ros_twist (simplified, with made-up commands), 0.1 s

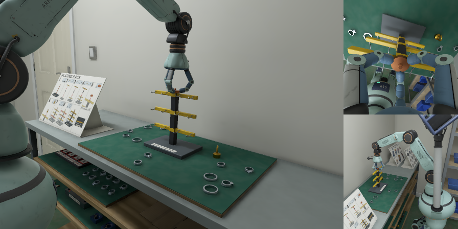R 529 -51 238, 0 1 -100, -25 -97 -1, 30, tips 0 -24 132, 19 11 131, -20 11 131. Base. Camera -156 -604 356, 75 62 -23, 64 -76 4

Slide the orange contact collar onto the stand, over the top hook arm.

twist: {linear: {x: 0.000, y: 0.000, z: 0.000}, angular: {x: 0.00, y: 0.00, z: 0.00}}
gripper: {position: 0.015}
thumb: {thumb_x: 0.000, thumb_y: -0.109, thumb_z: 0.071}
index: {index_x: 0.141, index_y: 0.083, index_z: 0.111}
middle: {middle_x: -0.131, middle_y: 0.079, middle_z: 0.110}
cmd_vel: {linear: {x: 0.000, y: 0.000}, angular: {z: 0.00}}
